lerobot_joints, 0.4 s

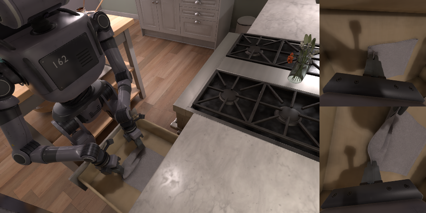R joints 7 23 -29 100 -156 77 -92, 406 -181 731, 25 17 -95, 80 52 30, 3. L joints 19 -6 -49 79 1 -80 -53, 412 -29 735, 30 -9 -95, 93 -20 31, 3. Torso joints 419. Camera 833 -293 1537, -45 50 -74, 83 55 -13
{"right_j1.pos": 7.2, "right_j2.pos": 22.7, "right_j3.pos": -29.4, "right_j4.pos": 99.8, "right_j5.pos": -155.9, "right_j6.pos": 76.9, "right_j7.pos": -92.1, "right_grip.pos": 3, "left_j1.pos": 19.0, "left_j2.pos": -6.0, "left_j3.pos": -48.7, "left_j4.pos": 78.6, "left_j5.pos": 0.6, "left_j6.pos": -80.4, "left_j7.pos": -52.5, "left_grip.pos": 3, "t1.pos": 419.0}

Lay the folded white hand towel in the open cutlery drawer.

{"right_j1.pos": 7.6, "right_j2.pos": 23.6, "right_j3.pos": -31.9, "right_j4.pos": 98.6, "right_j5.pos": -155.5, "right_j6.pos": 76.9, "right_j7.pos": -90.4, "right_grip.pos": 23, "left_j1.pos": 19.3, "left_j2.pos": -5.6, "left_j3.pos": -50.1, "left_j4.pos": 77.1, "left_j5.pos": 2.6, "left_j6.pos": -80.6, "left_j7.pos": -51.5, "left_grip.pos": 23, "t1.pos": 419.5}
